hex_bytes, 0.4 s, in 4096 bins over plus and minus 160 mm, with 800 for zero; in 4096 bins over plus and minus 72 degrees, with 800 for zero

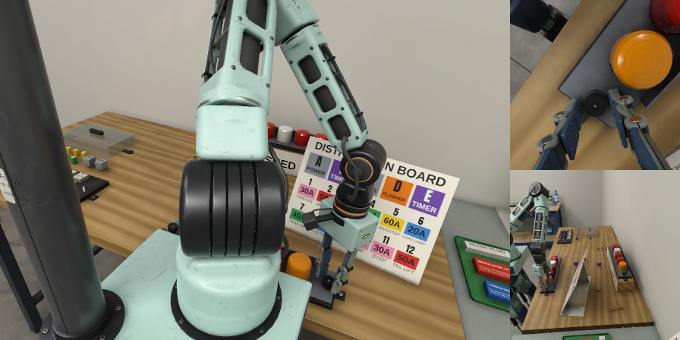R 202 511 458, -1 100 0, -53 0 85, 34. Base. Camera 558, 4 49 87, 100 -8 0

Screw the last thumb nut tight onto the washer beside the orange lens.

7FA8064EC800800800C03800800800
